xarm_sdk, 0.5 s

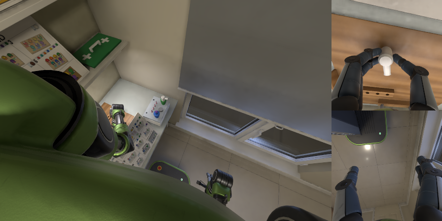R 152 -219 118, 11 0 -99, 99 0 11, 126, tips 0 -75 146, 12 74 147, -12 74 147. L 261 505 41, 0 0 -100, -100 -6 0, 23, tips 0 20 145, 12 -19 147, -12 -20 147. Base. Head 25 62. Camera 89 28 1041, 43 20 -88, 42 -91 0
right.set_servo_cartesian([152.0, -219.0, 118.5, 173.8, 0.1, 90.2])
right.set_gripper_position(850)
right.move_thumb(0.0, -74.9, 145.6)
right.move_index(11.5, 73.7, 146.7)
right.move_middle(-11.5, 73.7, 146.7)
left.set_servo_cartesian([260.7, 504.5, 41.5, -179.9, 0.1, -86.6])
left.set_gripper_position(154)
left.move_thumb(0.0, 20.0, 144.8)
left.move_index(11.5, -19.3, 146.6)
left.move_middle(-11.5, -20.5, 146.6)
base.move(0.0, 0.0, 0.0)
head.move(25.0, 62.0)

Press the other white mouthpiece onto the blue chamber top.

right.set_servo_cartesian([152.1, -218.9, 118.5, 173.9, 0.1, 90.2])
right.move_index(11.5, 73.6, 146.8)
right.move_middle(-11.5, 73.6, 146.8)
left.set_servo_cartesian([270.7, 507.4, 69.8, -178.8, 0.0, -83.1])
left.set_gripper_position(53)
left.move_thumb(0.0, 14.1, 143.1)
left.move_index(11.5, -13.3, 144.6)
left.move_middle(-11.5, -15.9, 145.2)
